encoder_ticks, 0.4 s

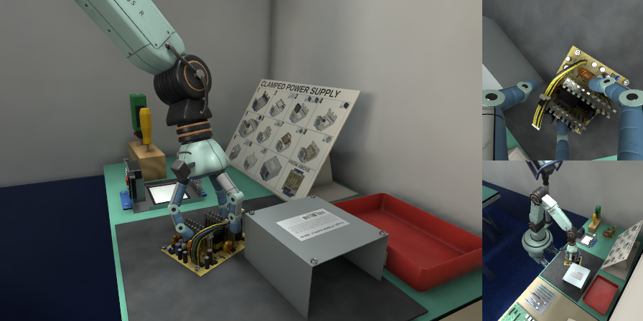R joints -2 6 121 -30 36 -89, 408 -59 51, 12 -28 -95, -40 86 -31, 79, tips 0 -46 146, 42 25 146, -41 24 146. Torso joints 93. Base. Camera 247 -522 330, 39 87 -31, 91 -41 1
2027,2120,3430,1711,2462,1032,79,0,-46,146,42,25,146,-41,24,146,93,0,0,2048

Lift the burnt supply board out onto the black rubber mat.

2034,2081,3421,1755,2501,1016,76,0,-46,147,40,23,146,-40,23,147,93,0,0,2048
